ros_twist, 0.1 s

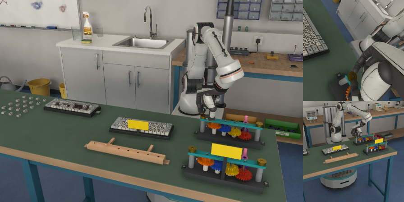R 473 128 943, 1 0 -100, -84 -54 0, 9, tips 17 44 154, 25 85 156, 9 64 89, -14 61 80, -31 59 72. Base. Camera 1560 249 1513, -86 -30 -41, -32 95 0

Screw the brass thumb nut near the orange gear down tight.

twist: {linear: {x: 0.002, y: 0.005, z: 0.001}, angular: {x: 0.01, y: 0.03, z: -0.14}}
gripper: {position: 0.000}
thumb: {thumb_x: 0.000, thumb_y: 0.000, thumb_z: 0.000}
index: {index_x: 0.000, index_y: 0.000, index_z: 0.000}
middle: {middle_x: 0.000, middle_y: 0.000, middle_z: 0.000}
ring: {ring_x: 0.000, ring_y: 0.000, ring_z: 0.000}
little: {little_x: 0.000, little_y: 0.000, little_z: 0.000}
cmd_vel: {linear: {x: 0.000, y: 0.000}, angular: {z: 0.00}}
